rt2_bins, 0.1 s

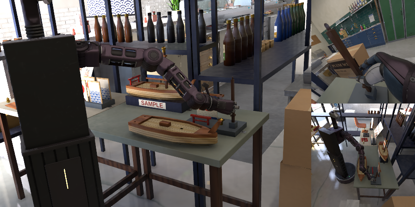R -157 -778 133, 46 -78 -43, -86 -51 0, 8, tips 13 27 105, 21 46 106, 6 47 105, -8 34 53, -18 33 48. Base. Camera -1334 80 629, 88 -36 -30, -40 -91 -8

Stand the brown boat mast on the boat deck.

0 128 128 132 128 128 128 255 128 128 128 128 128 128 128 128 128 128 128 128 128 128 128 128 128 128
